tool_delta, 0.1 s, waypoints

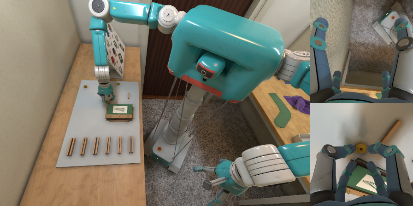R -199 743 564, -1 100 0, 98 1 -18, 34, tips 0 -24 123, 23 0 123, 0 23 123, -23 0 123. L 268 495 75, 0 100 0, -87 0 49, 126, tips 0 73 123, 73 0 123, 0 -73 123, -73 0 123. Base. Camera 793, 11 79 60, 99 -13 0

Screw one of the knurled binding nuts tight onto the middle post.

R500500509500500500501t500499500i500500500m500500500r500500500 L500501500 B500500500
